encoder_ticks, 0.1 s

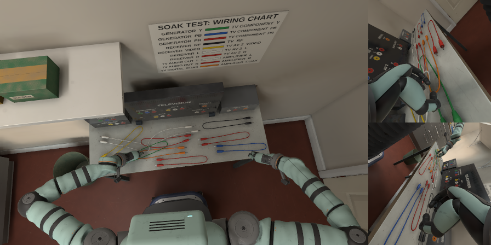R joints 89 126 -113 129 146 -27 -98, 349 -401 125, 39 -12 -91, 29 96 0, 8, tips 14 25 91, 15 54 92, 5 37 62. L joints 59 72 -76 124 61 -39 14, 425 167 21, 19 7 -98, -34 94 1, 10, tips 15 -24 91, 15 -55 91, 5 -36 62. Torso joints 200. Base. Camera 224 -50 1218, 28 -4 -96, -12 -99 0
3059,3484,759,3514,3705,1737,935,8,14,25,91,15,54,92,5,37,62,2720,2872,1186,3455,2748,1607,2206,10,15,-24,91,15,-55,91,5,-36,62,200,0,0,2048

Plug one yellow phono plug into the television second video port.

3059,3484,759,3514,3705,1737,935,8,15,25,91,15,54,92,5,37,62,2696,2853,1184,3431,2718,1619,2201,9,15,-24,91,14,-55,91,5,-37,63,200,0,0,2048
